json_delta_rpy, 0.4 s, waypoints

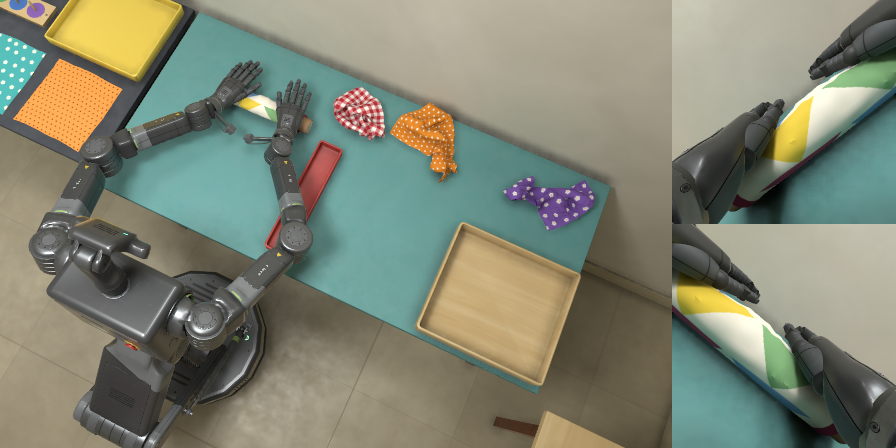R 783 -72 -2, 50 11 -86, 84 19 52, 30, tips 55 104 74, 27 143 97, 4 154 102, -17 145 98, -40 122 85. L 782 90 -3, 50 -11 -86, -85 16 -51, 29, tips 55 -104 74, 27 -143 97, 4 -153 102, -18 -145 98, -39 -123 86. Base. Camera 71 -559 1626, 25 11 -96, 43 -90 1

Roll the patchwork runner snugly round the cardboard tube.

{"right": {"position": {"x": 13.2, "y": 0.8, "z": -1.2}, "rotation": {"roll": -0.3, "pitch": -0.1, "yaw": 0.0}, "thumb": {"thumb_x": 0.0, "thumb_y": 0.0, "thumb_z": 1.0}, "index": {"index_x": 0.1, "index_y": -0.1, "index_z": 0.1}, "middle": {"middle_x": 0.1, "middle_y": -0.7, "middle_z": 0.4}, "ring": {"ring_x": -0.5, "ring_y": 0.1, "ring_z": 0.2}, "little": {"little_x": -0.1, "little_y": 0.0, "little_z": 0.0}}, "left": {"position": {"x": 12.7, "y": -0.4, "z": -2.2}, "rotation": {"roll": 0.5, "pitch": -0.2, "yaw": 0.0}, "grip": 0.31, "thumb": {"thumb_x": 0.8, "thumb_y": 1.0, "thumb_z": 1.0}, "index": {"index_x": 0.1, "index_y": -0.7, "index_z": -0.7}, "middle": {"middle_x": -0.1, "middle_y": -0.1, "middle_z": -0.1}, "ring": {"ring_x": 0.2, "ring_y": 1.0, "ring_z": 0.5}, "little": {"little_x": 0.2, "little_y": 0.4, "little_z": 0.4}}, "base": {"forward": 0.1, "left": 0.1, "turn_left": 0.0}}
